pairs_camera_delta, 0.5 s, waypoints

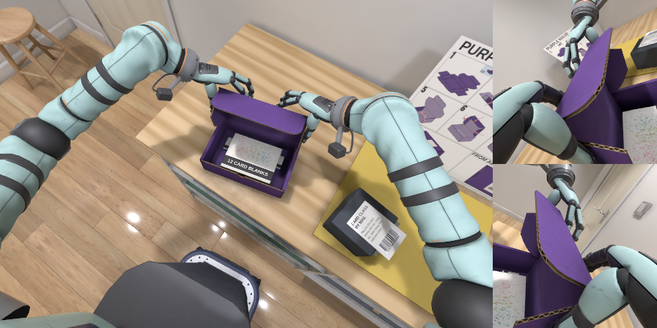R 105 -97 538, -34 29 89, -54 -84 6, 81, tips 12 -9 103, 18 86 105, 3 86 105. L -35 -144 557, 29 51 81, -94 29 16, 81, tips 12 8 104, 18 -85 106, 4 -87 105. Base. Camera 1440, 1 -38 -93

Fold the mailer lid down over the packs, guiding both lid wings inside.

R: position x=-24 y=+59 z=+11 rotation rx=+15.6 ry=-0.8 rz=-6.7 grip=-1 thumb thumb_x=+3 thumb_y=+3 thumb_z=+1 index index_x=+0 index_y=-1 index_z=+0 middle middle_x=+0 middle_y=+0 middle_z=+0 | L: position x=-17 y=+59 z=+11 rotation rx=+12.3 ry=+10.6 rz=+2.5 grip=-11 thumb thumb_x=+1 thumb_y=-9 thumb_z=+2 index index_x=+0 index_y=+4 index_z=+1 middle middle_x=+0 middle_y=+3 middle_z=+0 | base forward=+0 left=+0 turn_left=+0.0
